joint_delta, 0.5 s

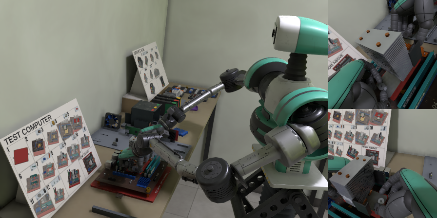R joints 47 71 -74 109 44 -17 80, 489 -196 895, 11 64 -76, 99 -14 2, 11, tips 15 29 124, 15 65 126, 7 44 74, -10 41 66, -22 40 59. L joints 57 15 -72 76 52 -49 17, 517 -95 863, -8 -12 -99, -73 68 -2, 7, tips 18 -31 106, 18 -63 108, 6 -43 72, -10 -40 64, -22 -40 58. Torso joints 320. Base. Camera 434 1057 1565, -1 -94 -35, -99 -3 10

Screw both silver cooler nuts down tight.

R499501501501498500501500t500499500i500500500m500500500r500500499l500500499 L491501501519443488577493t503476485i505525484m500500499r500500499l501500498 B500500500
